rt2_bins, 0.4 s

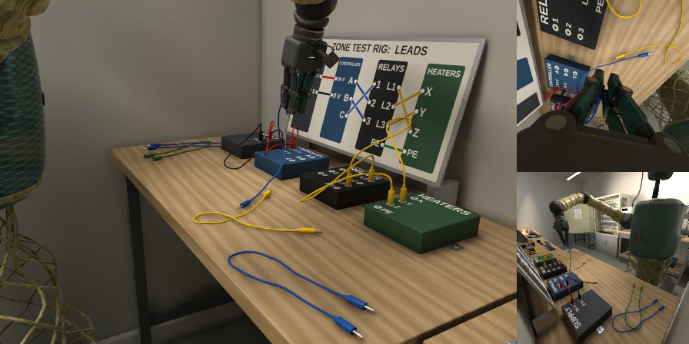R 713 -258 1074, -4 27 -96, -100 -9 1, 11. Base. Camera 194 -1133 1230, 42 86 -30, 90 -44 0

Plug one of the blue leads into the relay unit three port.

0 186 113 88 193 134 122 243 128 128 128
